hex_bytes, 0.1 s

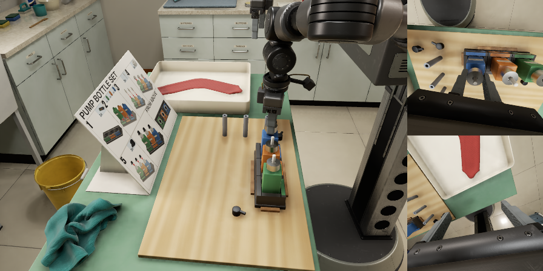R 190 394 1203, 0 100 0, 34 0 94, 110. L 174 521 753, 0 100 0, -29 0 -96, 33. Camera 668, -2 59 81, 100 4 0

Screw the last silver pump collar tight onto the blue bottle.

8008008008008008000007FF7FF809800800800BA3
